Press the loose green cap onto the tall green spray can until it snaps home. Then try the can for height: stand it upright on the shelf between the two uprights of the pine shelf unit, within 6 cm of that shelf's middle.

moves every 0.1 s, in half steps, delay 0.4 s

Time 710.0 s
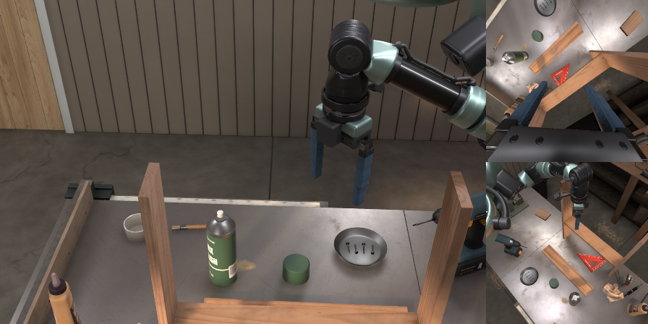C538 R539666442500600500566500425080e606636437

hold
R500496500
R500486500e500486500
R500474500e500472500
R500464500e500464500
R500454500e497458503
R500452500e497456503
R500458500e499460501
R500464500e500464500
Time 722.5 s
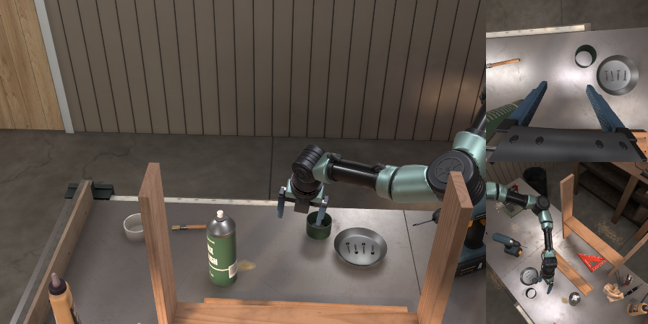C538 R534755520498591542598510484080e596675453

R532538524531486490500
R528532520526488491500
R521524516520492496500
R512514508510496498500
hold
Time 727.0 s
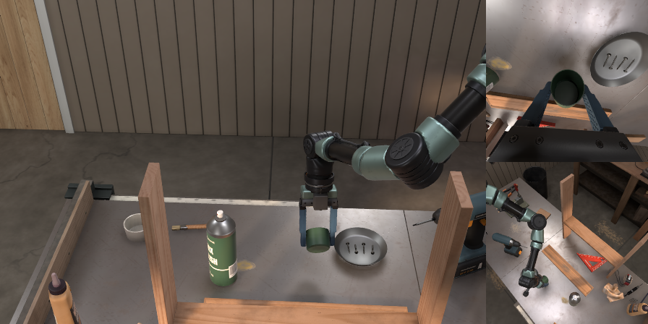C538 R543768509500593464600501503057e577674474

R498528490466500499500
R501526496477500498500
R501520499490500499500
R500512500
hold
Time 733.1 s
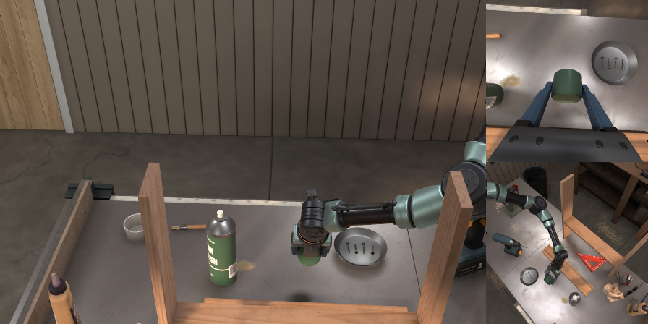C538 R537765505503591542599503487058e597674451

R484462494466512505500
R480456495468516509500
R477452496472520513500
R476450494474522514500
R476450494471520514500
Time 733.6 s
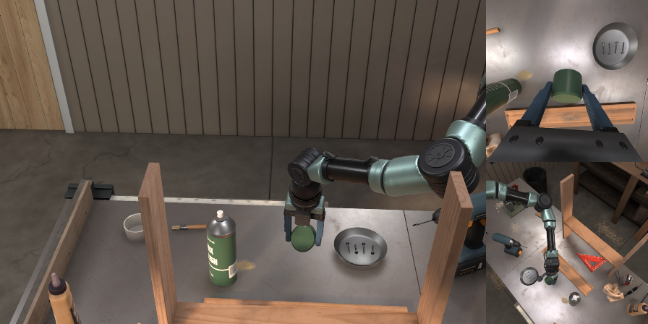C538 R533755503502600510597501476058e584661452

R474452496471520514500e463458520
R473452497472522513500e466456520
R471452496472522513500e469460523
R470454495473520516500
R464456495473520516500
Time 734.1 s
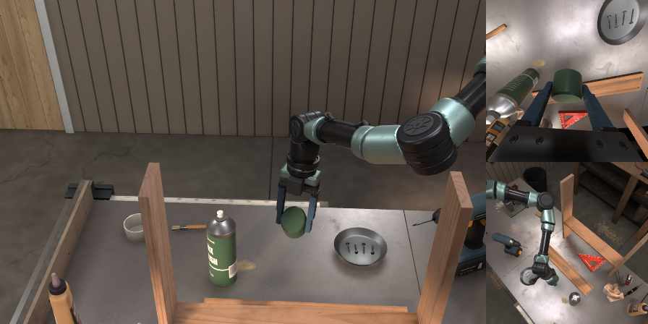C538 R527742502489598486591504459058e577653454

R460460497474520514500
R455464497475518513500
R446470494479516511500e478476531
R427478494486516509500e480484531
R410486495491514508500e483494531
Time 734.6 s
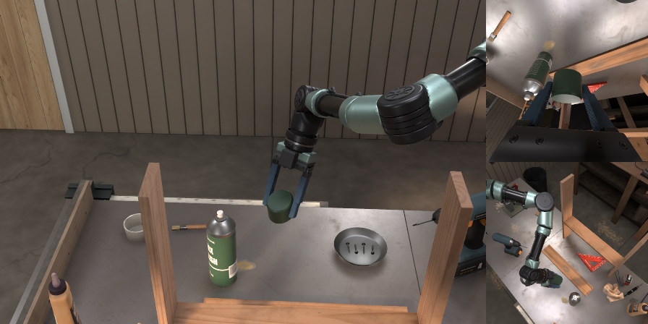C538 R517728500469588463579502439058e567641462

R406496494493512507500e483502533
R412502496493512507500e486508533
R433504497495510506500e490510526
R456504498499506504500e495508514
R479504500500504503500e498504509
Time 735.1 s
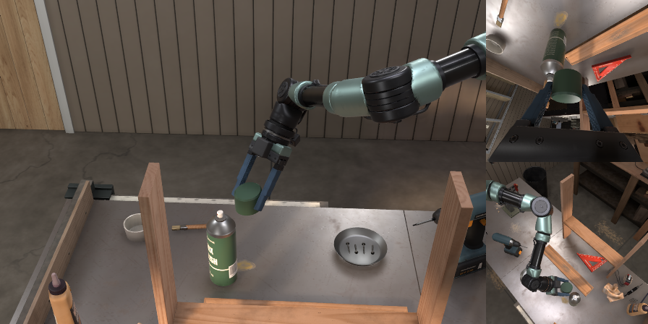C538 R498723499457580457571500429058e563638469

Re499500504
hold
hold
R500514500
R500530500
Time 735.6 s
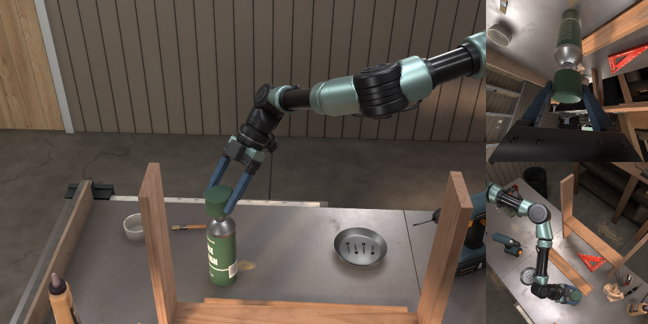C538 R485724498452577458566500425058e560639476

R500540503
R502542504
R501532501
R500522500
R500518500
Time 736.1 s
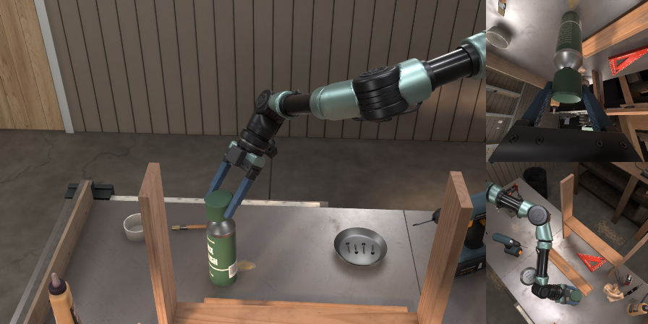C538 R485730499451577458566500425059e560643477

R500518500
R500518500
R503524500
hold
hold
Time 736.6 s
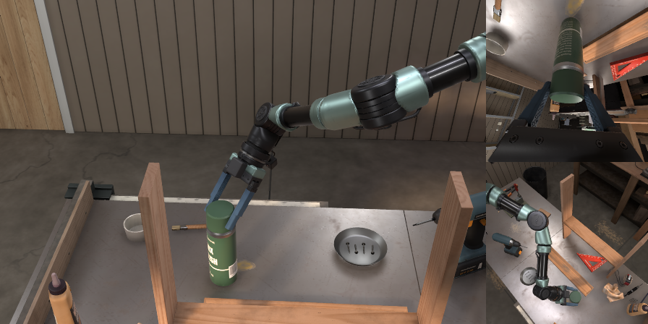C538 R485736499451576458566500425064e561648479

R501508499e496494502
R503496500
R500494500
R500492500
hold
hold
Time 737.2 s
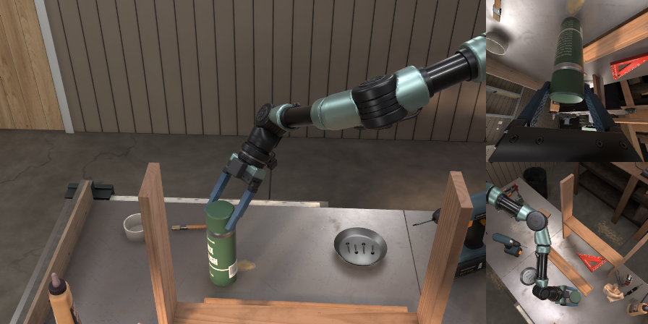C538 R485736499451576458566500424065e560647479

hold
R500502500
R500506500500500500515
hold
hold
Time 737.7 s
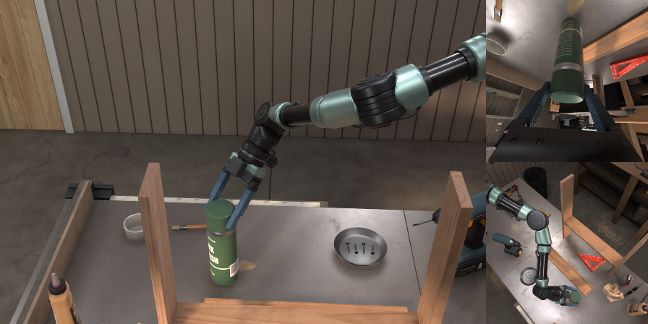C538 R485735499452577458566500425065e560647479

hold
R500504500
R501516499
R501530499
R500544500
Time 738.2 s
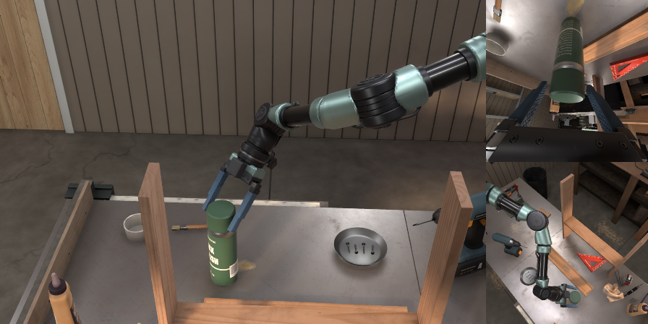C538 R485736499451577458566500425080e560647480

R500554500
R500546503
R501532501e501516517
R500516500
hold
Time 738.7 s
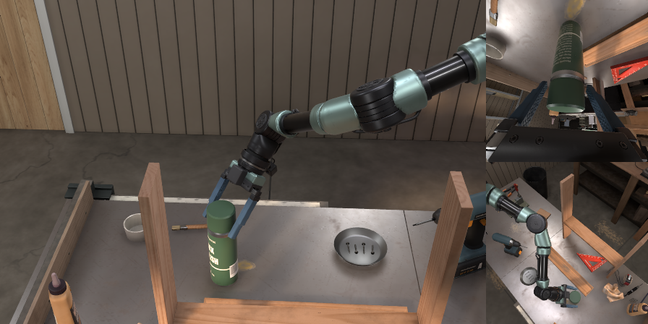C538 R485744499452577458566500425080e561654483

hold
R501500501500500500474
hold
hold
hold
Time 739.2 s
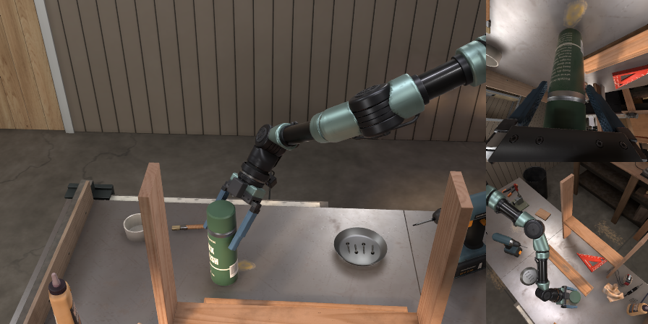C538 R485750499451577458566500425080e562656485

hold
hold
R500482500500496500500
R501460499500494500500
R498430496500490500500
R501408499500486500500e488448481
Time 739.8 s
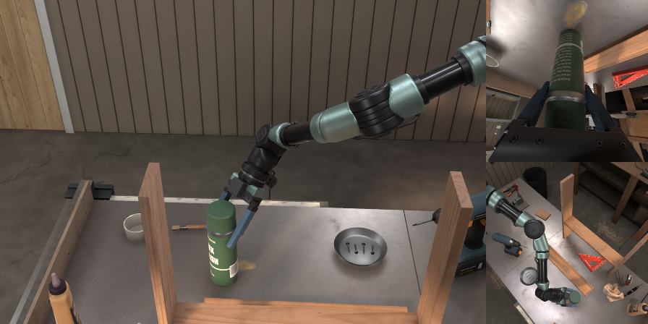C538 R485750499451577458566500425065e562656485

R503396497499482501500e487440488
R503392494499482501500e491440486
R505390488499482501500e496442480
R510392480500482500500e499442477
R515396465500482500500e504442471
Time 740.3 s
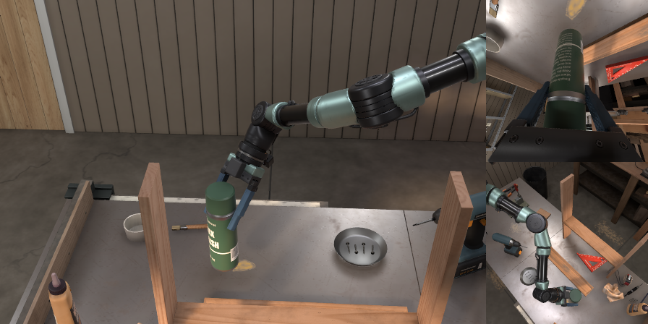C538 R486733499456577454572500431065e560649482

R520402454499480501500e512444463
R526412440499480501500e520450454
R531422429500482500500e527454449
R536436417500482500500e532456446
R542448411497482500500e538468443
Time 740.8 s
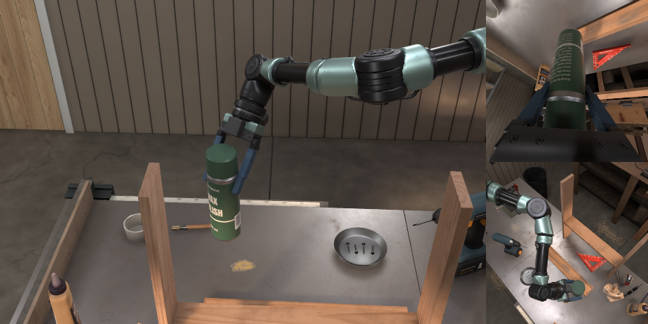C538 R489702491465577446584500446065e560629473

R540452407499482501500e544468442
R542462406500482500500e545470447
R543470404500482500500e548476449
R543476404500482500500e547482453
R544486403499482499500e547492456
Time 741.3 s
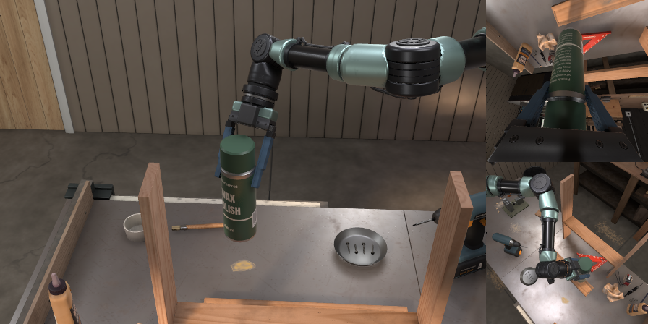C538 R499686469475577441592500461065e570619457

R546494401497482500500e550492459
R544502403499482501500e549496463
R543508404500482500500e545502468
R540512410499482499500e541506472
R538512419499484499500e533506478
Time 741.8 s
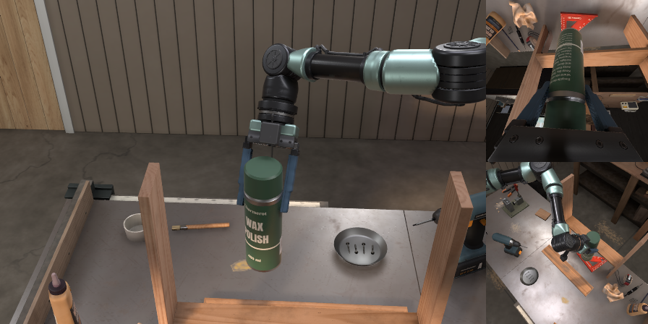C538 R511681441485577438597500477065e584615444

R528508442500490500500e525504484
R519504464500494500500e516502491
R509502484500496500500e505500497
hold
hold
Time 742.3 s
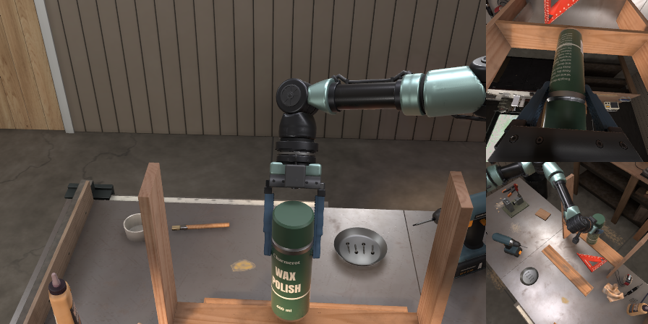C538 R522684418495577436600500492065e594616437

hold
R501506501
R501514501
R499516501
R499514501
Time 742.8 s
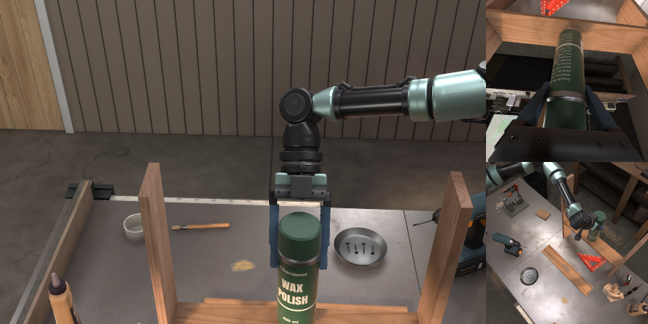C538 R523685416496577436600500493065e595616436

R501510501
R501506501
hold
R500502500
hold
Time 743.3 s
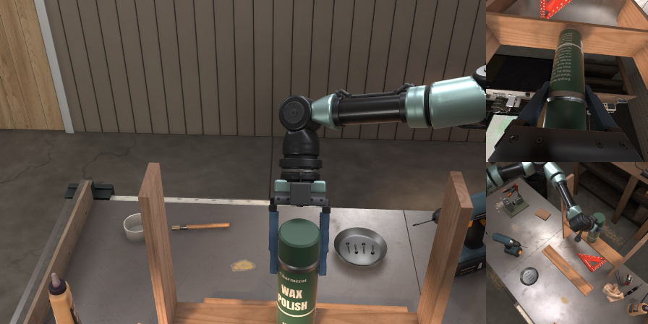C538 R523689416496577436600500493065e595619436

R500502500500500500500
R500498500
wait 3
R500500500500500500515
hold
hold
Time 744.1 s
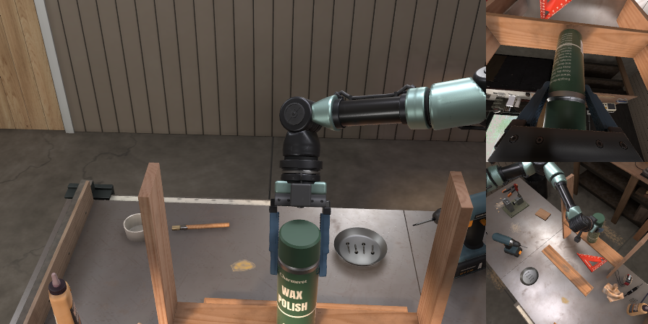C538 R523689416496577436600500493065e595619436

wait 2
R500492506
R501482514
R501466525
R504450538
R504440549e496464510
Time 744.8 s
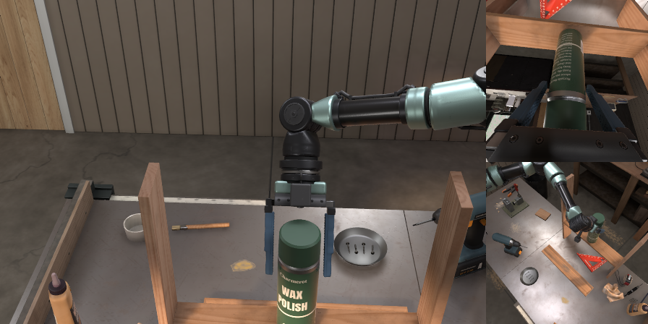C538 R523689416496577436600500493080e595619436

R505438561e488460516
R504442571
R504448573
R504456568
R506464559
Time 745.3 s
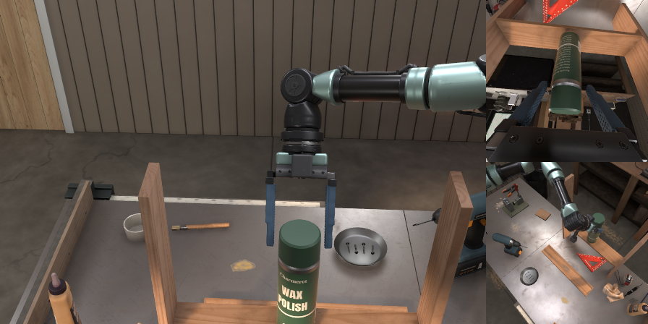C538 R523677426495577436600500493080e594611439

R504472544
R502482528
R499492516
R500498506
Re500492503
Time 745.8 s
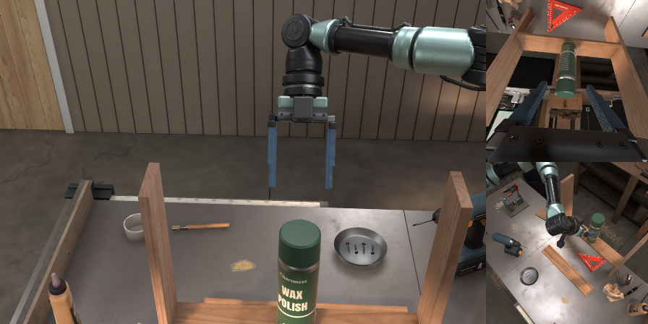C538 R525664445496577436600500493080e589606443

hold
hold
hold
hold
hold
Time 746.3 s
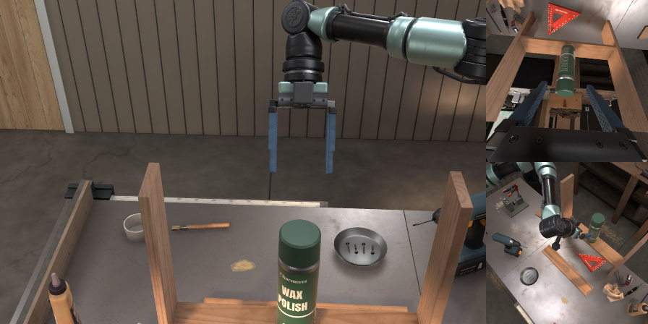C538 R525662448496577436600500493080e588604444

hold
hold
hold
hold
hold
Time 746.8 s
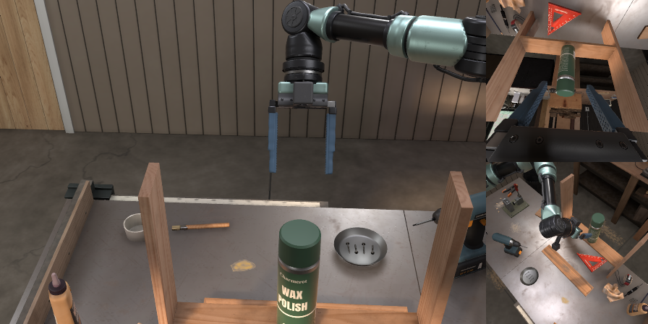C538 R525662448496577436600500493080e588604444

hold
hold
hold
hold
hold
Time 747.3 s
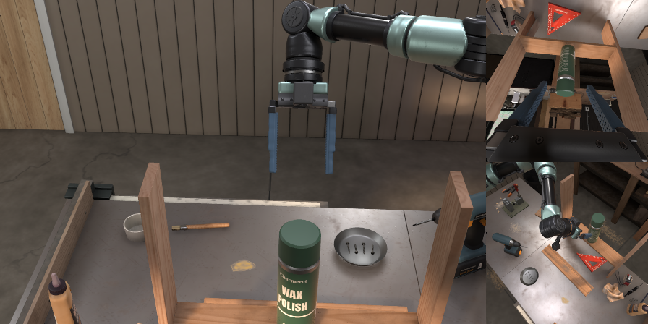C538 R525662448496577436600500493080e588604444

done
